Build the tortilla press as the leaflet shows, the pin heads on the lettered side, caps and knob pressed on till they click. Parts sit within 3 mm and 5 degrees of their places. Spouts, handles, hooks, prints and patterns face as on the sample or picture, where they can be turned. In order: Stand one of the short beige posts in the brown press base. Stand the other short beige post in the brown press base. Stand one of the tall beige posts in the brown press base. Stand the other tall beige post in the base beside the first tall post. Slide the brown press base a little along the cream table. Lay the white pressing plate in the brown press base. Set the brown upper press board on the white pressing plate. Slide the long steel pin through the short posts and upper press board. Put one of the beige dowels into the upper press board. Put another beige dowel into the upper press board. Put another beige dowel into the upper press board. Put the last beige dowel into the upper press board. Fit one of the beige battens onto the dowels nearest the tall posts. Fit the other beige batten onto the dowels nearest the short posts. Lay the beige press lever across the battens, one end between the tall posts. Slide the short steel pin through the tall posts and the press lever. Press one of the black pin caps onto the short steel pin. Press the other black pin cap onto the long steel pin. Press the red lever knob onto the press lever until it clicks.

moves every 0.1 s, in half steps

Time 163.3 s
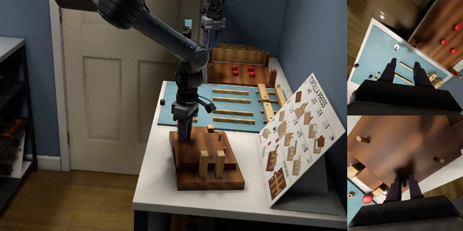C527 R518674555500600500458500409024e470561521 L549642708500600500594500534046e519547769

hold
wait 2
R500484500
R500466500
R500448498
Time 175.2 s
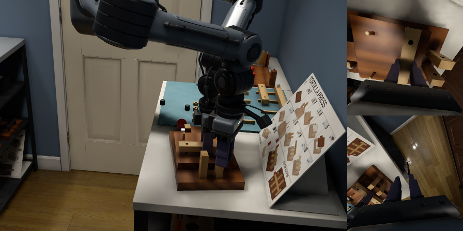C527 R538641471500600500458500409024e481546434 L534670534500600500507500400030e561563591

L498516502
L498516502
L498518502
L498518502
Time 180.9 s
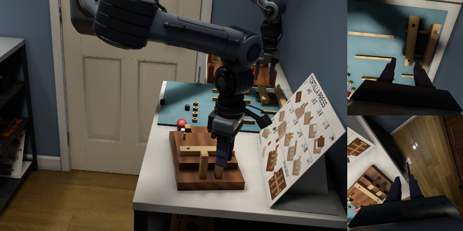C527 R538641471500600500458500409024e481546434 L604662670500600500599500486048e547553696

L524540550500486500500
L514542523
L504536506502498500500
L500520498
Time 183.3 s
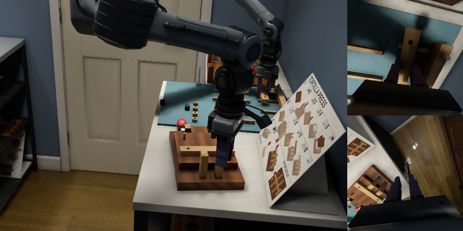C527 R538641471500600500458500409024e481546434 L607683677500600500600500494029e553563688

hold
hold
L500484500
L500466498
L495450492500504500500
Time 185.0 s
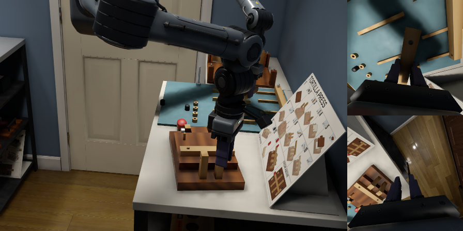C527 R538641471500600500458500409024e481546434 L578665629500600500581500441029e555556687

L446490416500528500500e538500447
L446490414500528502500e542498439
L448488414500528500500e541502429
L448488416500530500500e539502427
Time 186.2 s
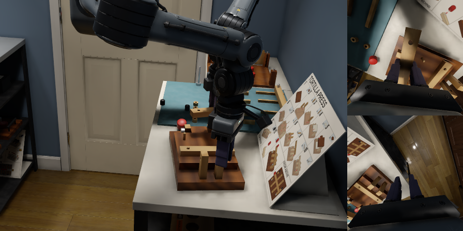C527 R538641471500600500458500409024e481546434 L542658572500600500527500404029e573557629

L452494417500528500500
L463514438498520500500
L475536462498512500500e486522451
L489542483500506500500
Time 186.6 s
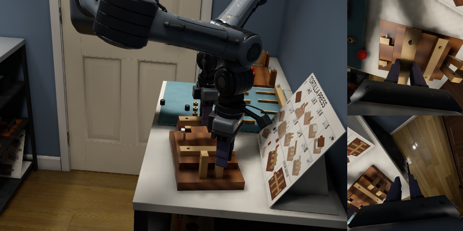C527 R538641471500600500458500409024e481546434 L533661558500600500511500401029e570561612

L498532494
L502518500
L500506502
hold
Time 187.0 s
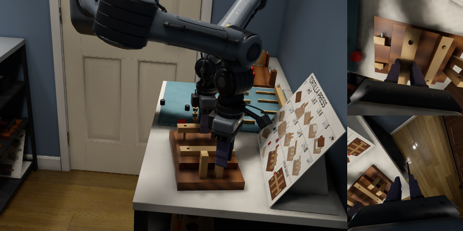C527 R538641471500600500458500409024e481546434 L533666557500600500510500401029e570563611

hold
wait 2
L500502500500502500500
L500506502
L500508502500502500500
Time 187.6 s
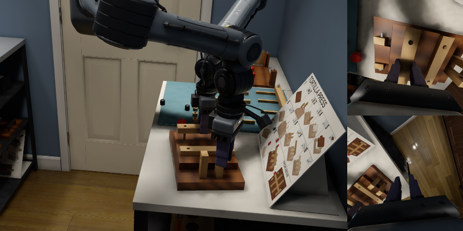C527 R538641471500600500458500409024e481546434 L533666557500600500509500400029e570564611

L502510500
L500510500
L498510500
L498512502
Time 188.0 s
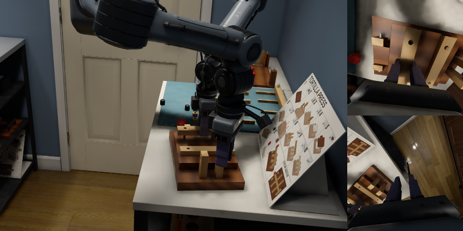C527 R538641471500600500458500409024e481546434 L533668557500600500509500400029e569565611

L498514502
L498516502
L498516502
L498516502
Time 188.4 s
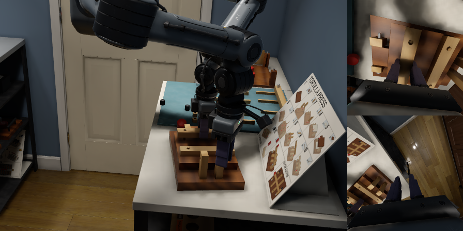C527 R538641471500600500458500409024e481546434 L533670557500600500509500400030e569566611

L498516502
L498518502
L498518502
L498516502
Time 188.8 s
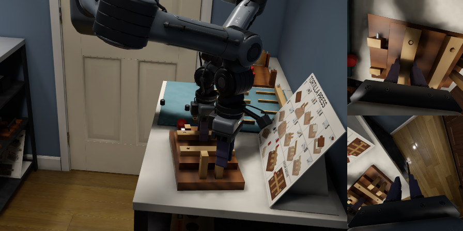C527 R538641471500600500458500409024e481546434 L533673557500600500509500400030e569568611

L498516502
L498518504
L496518504
L496518504
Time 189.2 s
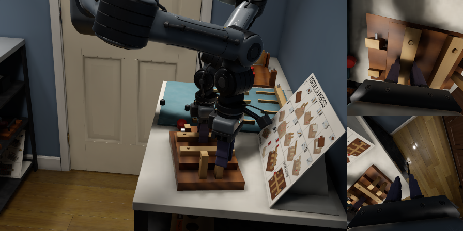C527 R538641471500600500458500409024e481546434 L533675557501600500509500400029e568569610

L494522506
hold
L494522506
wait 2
L494524506
L492526507
L494520506
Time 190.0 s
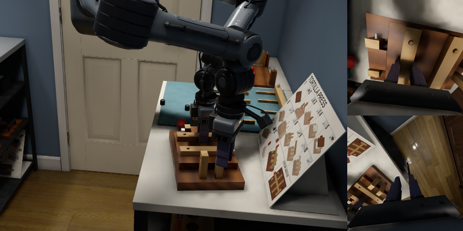C527 R538641471500600500458500409024e481546434 L533675557501600500509500400029e568570610

L496514504500498502515
hold
hold
hold
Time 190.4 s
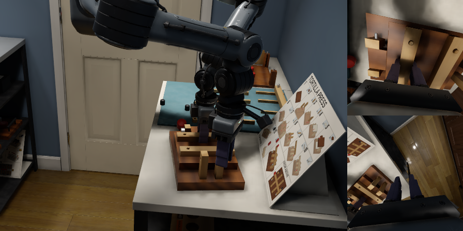C527 R538641471500600500458500409024e481546434 L533675557500600500509500400029e568570611

hold
hold
L495512514
L495498512
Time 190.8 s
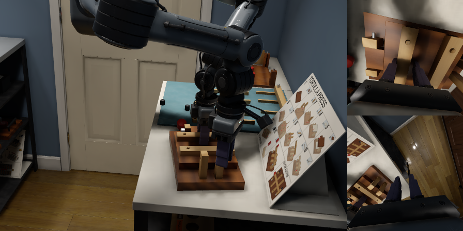C527 R538641471500600500458500409024e481546434 L533675556500600499509499400042e568570610

L495480514
L502454506500502500500
L515440507500508500500e511454513
L532456526500518500500e517452537
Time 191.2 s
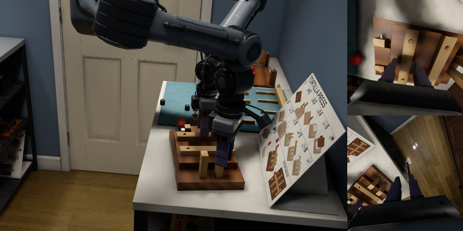C527 R538641471500600500458500409024e481546434 L534666559500600500506500400044e570564613

L551478544500528500500e516464557
L560492552500534500500e515472569
L562498554500536500500e511472567
L562502554500536500500e507474564
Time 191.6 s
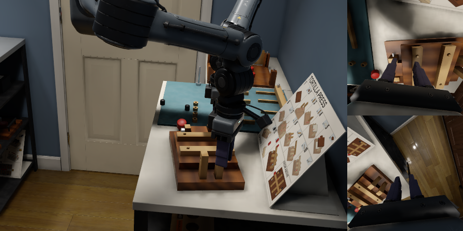C527 R538641471500600500458500409024e481546434 L546663569500600500482500402044e573556627

L564502554500534500500e502476560
L564500554500536500500
L564500554500536500500
L562502554500536500500
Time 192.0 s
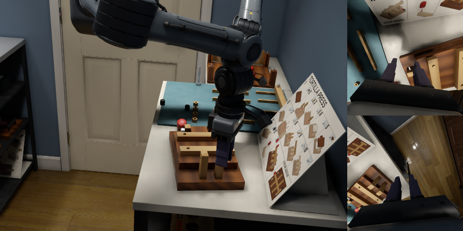C527 R538641471500600500458500409024e481546434 L560663581500600500456500410044e574551640

L564500554500536500500e494494557
L564500554500536500500e490504563
L562502554500536500500
L562502554500536500500e490502551
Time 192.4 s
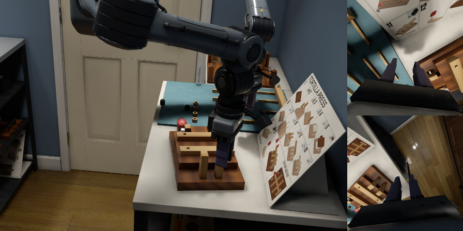C527 R537641471500600500458500409024e481546434 L574664593499600500433500425044e572550653

L564500554500536500500e489502547
L562500554500536500500e489504541
L564500554500536498500e489510539
L564502554500536500500
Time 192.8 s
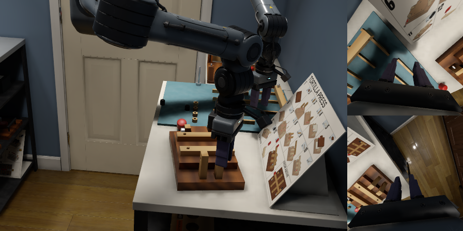C527 R538641471500600500458500409024e481546434 L587663604500600500418500443044e569552662

L562502554500536500500
L564498552500536498500
Re500502500 L564500554500536500500e495500512
L564500554500536500500e497508510
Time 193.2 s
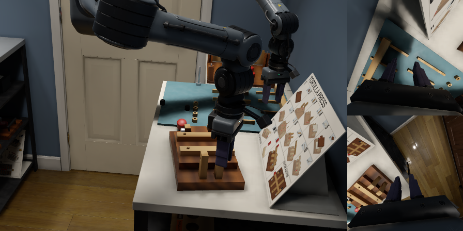C527 R538641471500600500458500409024e481546434 L601663616500600500405500468044e568551666

L562500554500536500500e500508506
L562500554500536498500e500502500
Re500502500 L560506552500534498500e500512498
L549522539500528500500e503526488
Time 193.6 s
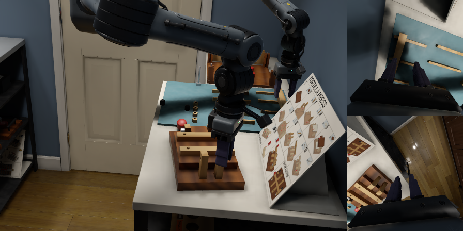C527 R538641471500600500458500409024e481545434 L615663628500600500400500495044e567553666

L530542528502520500500e507530479
L517540513500510498500
L506534504
L500520500
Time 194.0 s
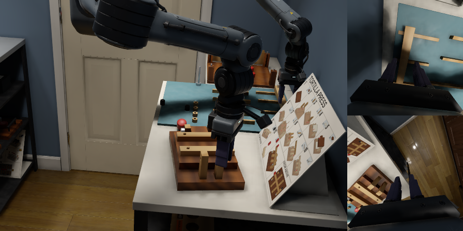C527 R537641471500600500458500409024e481546434 L621672633500600500400500507044e568558662

hold
hold
hold
L504508500
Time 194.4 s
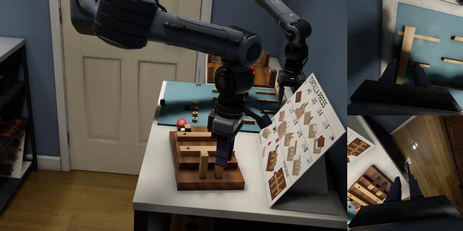C527 R538641471500600500458500409024e481546434 L621673633500600500400500507044e568559662

L506518500500498500500
L504532498
L502540498
L502534498
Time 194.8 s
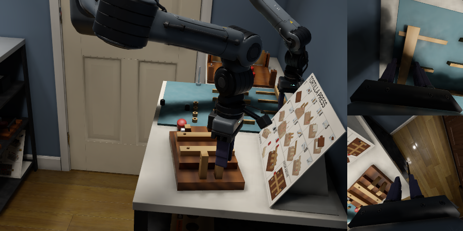C527 R538641471500600500458500409024e481546434 L622679632500600500400500506044e569564659

L500522500
L500512500
L500504500
hold
L502498500500500500460
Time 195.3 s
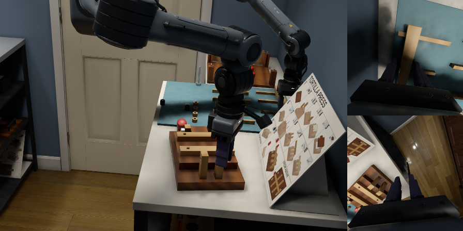C527 R538641471500600500458500409024e481546434 L622682632500600500400500506044e569566657

L500500500500500500460
L500500500500500500460
hold
L500500500500500500470
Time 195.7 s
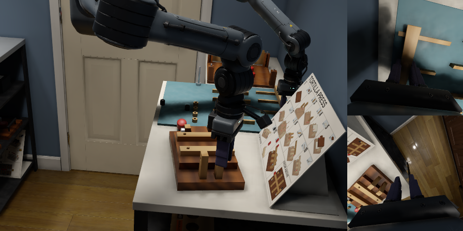C527 R538641471500600500458500409024e481546434 L622682632500600500400500506025e569566657

hold
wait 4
L500486500
L500470500
L502444502
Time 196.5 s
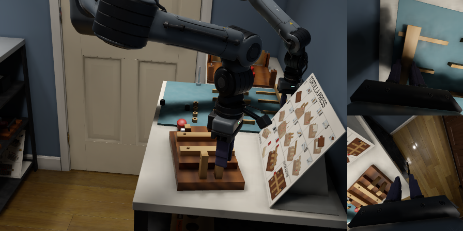C527 R537641471500600500458500409024e481546434 L622680632500600500400500506025e569564659

L500422500
L502410500
L500408502
L500406500
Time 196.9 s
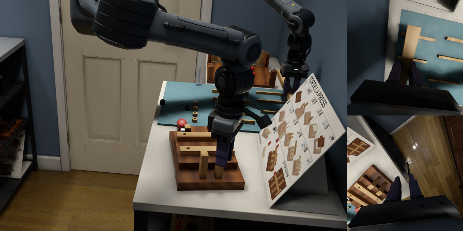C527 R538641471500600500458500409024e481546434 L622661632500600499400500506025e568552666

L500406500
L502410500
L500418500
L500438500
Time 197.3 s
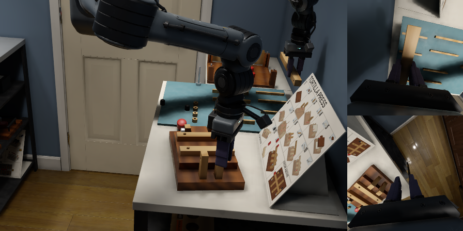C527 R538641471500600500458500409024e481546434 L622641632500600499400500506025e565542670

L500462500
L500482500
hold
hold
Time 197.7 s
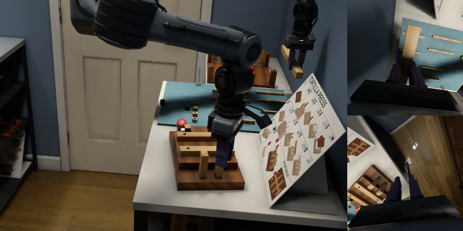C527 R538641471500600500458500409024e481546434 L622636632500600499400500506025e565539670

L500500500502500500500
B499500500
B495496498
B488488494
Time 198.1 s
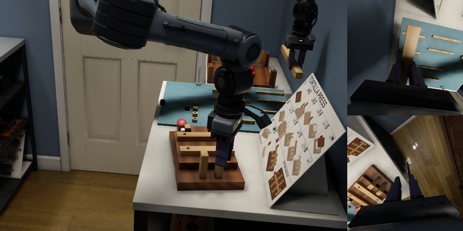C527 R537641471500600500458500409024e480546433 L622635632500600500400500507025e564539669

B480479489
B473471485
B466465482
B461460480
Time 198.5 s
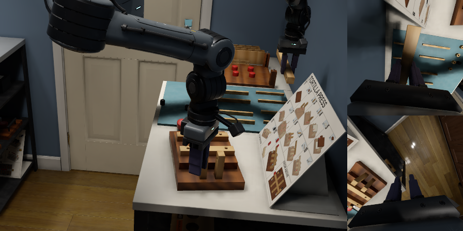C527 R518641459500600500454500411024e459546424 L610636616500600500401500511025e554539657

B457456478
B456455476
B456455476
B457456477
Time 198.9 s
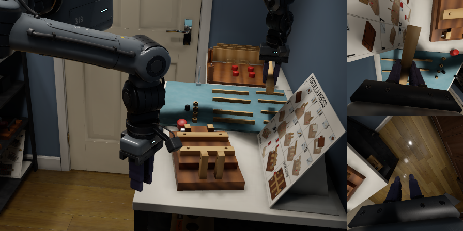C527 R485641442500600500448500415024e424546411 L588636592500600500402500518025e535539636

B460459479
B465464482
B471471485
B478478488
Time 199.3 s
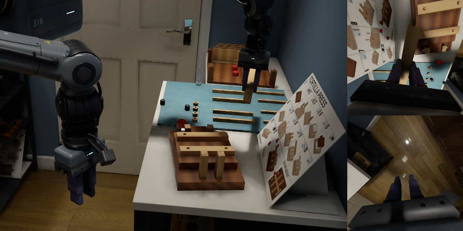C527 R457641429500600500443500418024e395546403 L568636573500600500403500524025e518539621

B486486492
B495494497
hold
hold
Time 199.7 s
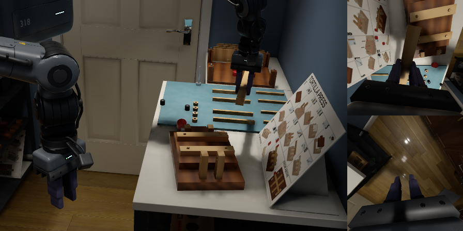C527 R450641427500600500442500419024e388546401 L564636569500600500403500525025e515539617

hold
hold
hold
L491502489500498500500
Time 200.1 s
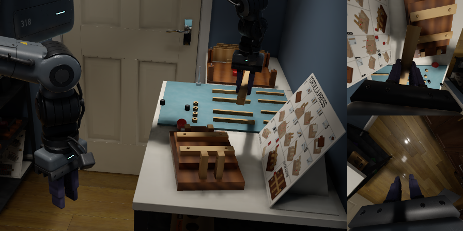C527 R451641427500600500442500419024e388546401 L564636569500600500403500525025e515539617

L480508475500494500500
L467516456502488500500
L454520439502482500500
L445524428500480500500
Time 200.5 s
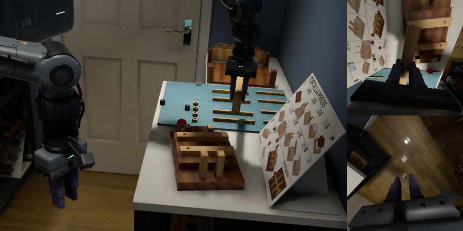C527 R451641427500600500442500419024e388546401 L557639560500600500401500516025e516541614

L443524426500482500500
L443524426500482500500
L445524426500480500500
L445528430500480500500
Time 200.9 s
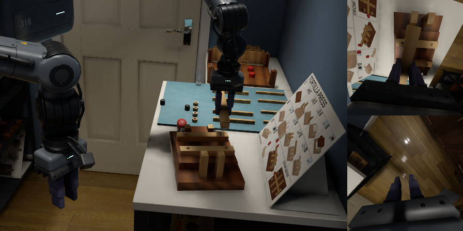C527 R451641427500600500442500419024e388546401 L544645543500600500400500501025e518546605

L447532434500482500500
L462540453500488500500
L482546473500494500500e504520468
L493544490e502518478
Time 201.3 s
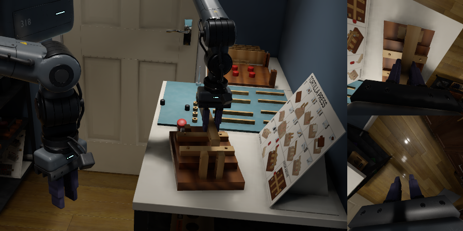C527 R451641427500600500442500419024e388546401 L536654533500600500400500491025e518551596

L498532498
L500516502
hold
hold
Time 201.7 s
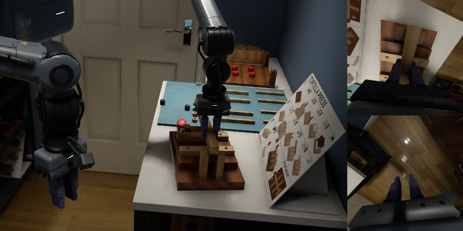C527 R451641427500600500442500419024e388546401 L535658532500600500400500491025e518554595

L500500500
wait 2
L500508500
L500520500
L500532502502498500500
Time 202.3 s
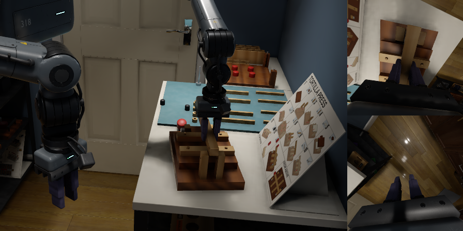C527 R451641427500600500442500419024e388546401 L535661532500600500400500491025e518555594

L500538504
L500534502
L500528500
L502514500
